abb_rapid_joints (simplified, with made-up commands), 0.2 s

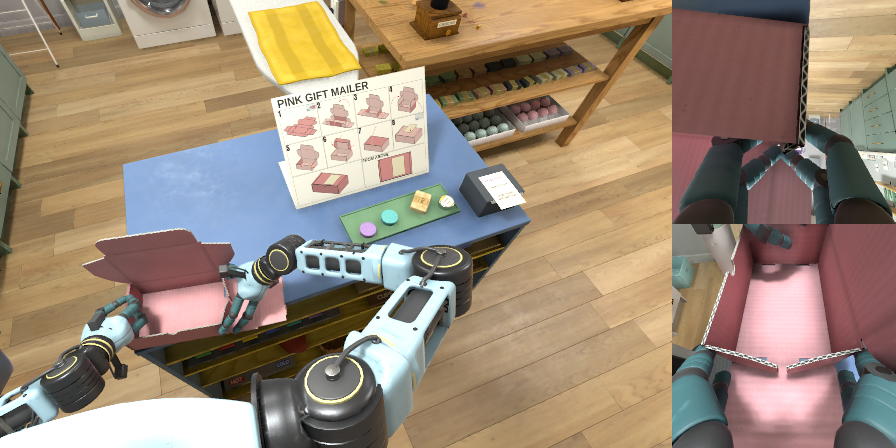R joints 57 57 -90 109 99 -36 37, 400 -74 832, 4 70 -72, 100 -6 0, 112, tips 18 -75 126, 19 76 126, -19 70 129, -19 -69 129. L joints 18 52 -67 133 -16 -70 -8, 425 133 862, 80 -9 -59, 5 100 -8, 5, tips 18 13 133, 19 -9 130, -19 -10 131, -19 3 130. Torso joints 710. Base. Camera 26 -212 1627, 53 -17 -83, -27 -96 2
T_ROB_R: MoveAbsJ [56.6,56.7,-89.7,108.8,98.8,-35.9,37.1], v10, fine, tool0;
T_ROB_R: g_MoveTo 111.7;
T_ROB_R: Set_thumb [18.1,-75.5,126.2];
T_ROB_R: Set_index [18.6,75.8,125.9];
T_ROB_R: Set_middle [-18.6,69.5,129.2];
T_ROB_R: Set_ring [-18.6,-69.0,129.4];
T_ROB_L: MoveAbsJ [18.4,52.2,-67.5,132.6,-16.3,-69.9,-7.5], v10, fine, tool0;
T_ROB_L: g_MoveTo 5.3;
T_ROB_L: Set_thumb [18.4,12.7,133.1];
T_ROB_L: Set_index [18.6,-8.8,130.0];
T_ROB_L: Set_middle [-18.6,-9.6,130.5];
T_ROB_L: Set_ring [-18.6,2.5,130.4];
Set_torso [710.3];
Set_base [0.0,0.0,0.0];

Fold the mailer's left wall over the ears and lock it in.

T_ROB_R: MoveAbsJ [56.9,56.4,-89.8,108.9,98.1,-35.8,37.8], v10, fine, tool0;
T_ROB_R: Set_thumb [18.3,-69.7,129.0];
T_ROB_R: Set_index [18.6,69.7,129.0];
T_ROB_R: Set_middle [-18.6,69.4,129.3];
T_ROB_R: Set_ring [-18.6,-68.4,129.8];
T_ROB_L: MoveAbsJ [18.6,52.2,-67.2,132.7,-15.3,-70.0,-7.7], v10, fine, tool0;
T_ROB_L: g_MoveTo 0.0;
T_ROB_L: Set_thumb [18.4,11.7,128.1];
T_ROB_L: Set_index [18.6,6.2,123.0];
T_ROB_L: Set_middle [-18.6,-3.6,128.4];
T_ROB_L: Set_ring [-18.6,1.7,130.4];
Set_base [0.1,-0.1,0.0];
